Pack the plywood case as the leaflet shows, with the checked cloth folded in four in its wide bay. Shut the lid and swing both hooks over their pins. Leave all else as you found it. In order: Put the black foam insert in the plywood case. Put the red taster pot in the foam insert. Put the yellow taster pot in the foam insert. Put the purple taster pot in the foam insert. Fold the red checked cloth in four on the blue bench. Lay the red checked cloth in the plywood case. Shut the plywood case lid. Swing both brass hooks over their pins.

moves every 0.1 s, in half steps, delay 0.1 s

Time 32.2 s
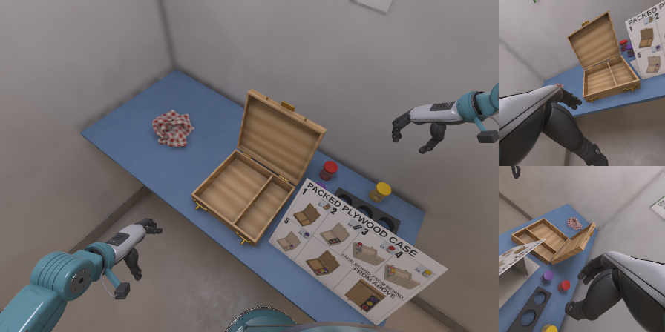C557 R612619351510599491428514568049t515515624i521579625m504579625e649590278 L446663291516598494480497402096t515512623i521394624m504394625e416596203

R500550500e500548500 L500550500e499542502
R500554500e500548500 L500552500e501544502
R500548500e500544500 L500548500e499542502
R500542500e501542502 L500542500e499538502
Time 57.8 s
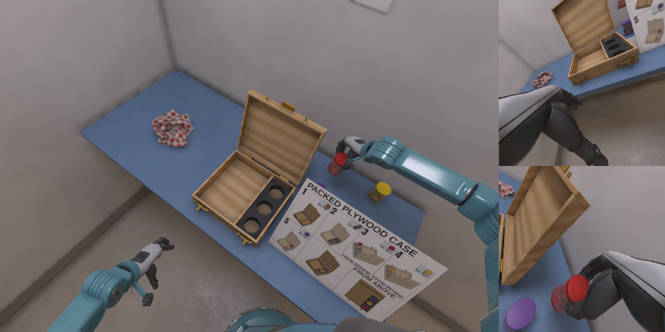C557 R591671373494600502496497600050t515516624i521580625m504581625e643615294 L446702291517598494480497402096t515512623i521394624m504394625e412631206

R449416442496492501500e510462499
R445418443496490501500e503466503
R442420441496490501500
R440420442498490501500
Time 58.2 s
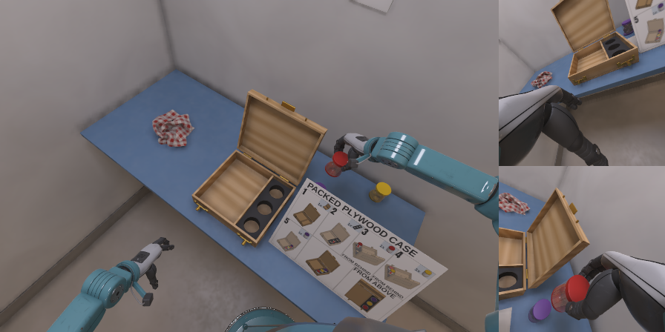C557 R581654361493600501490499599050t515516624i521580625m504581625e647607293 L446702291516598494480497402096t515512623i521394624m504394625e412631206

R440420442498490501500
R440420442496490501500
R440420442496490501500
R440422442498490499500e467460524
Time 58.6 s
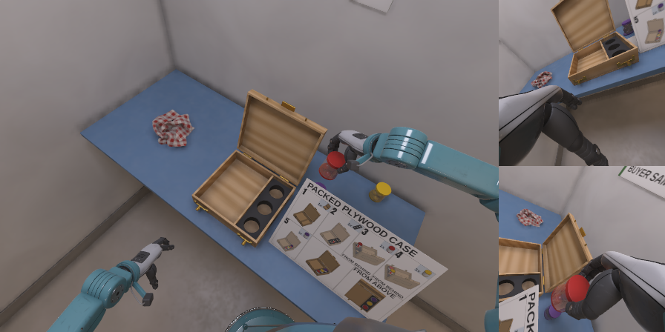C557 R569637349492600499484500599050t515516624i521580625m504581625e644602296 L446702291516598494480497402096t515512623i521394624m504394625e412631206

R433446444498492499500e458466528
R421478447498494499500e445480534
R418524458e437500534
R425562475500500500500
